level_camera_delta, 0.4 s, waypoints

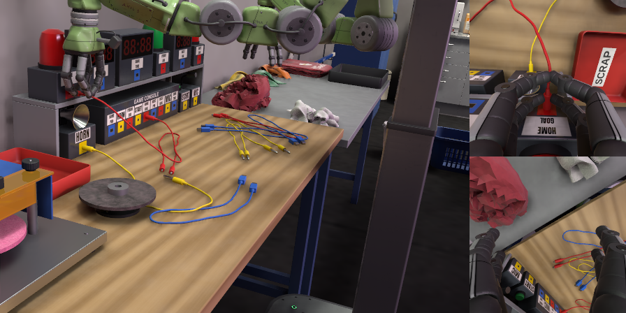R 123 271 1910, 0 100 0, 62 0 -78, 126, tips 18 -74 147, 18 74 147, -18 74 147, -18 -74 147. L -323 282 1206, -1 100 0, -35 0 -94, 0, tips 19 7 144, 18 -3 143, -18 -10 146, -18 10 146. Base. Camera 461, 3 32 95, 100 -9 0

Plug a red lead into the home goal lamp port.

R499501501500500500500i500500500 L498499501500500501501t500474483i500535473m500542468r500458468 B500500500
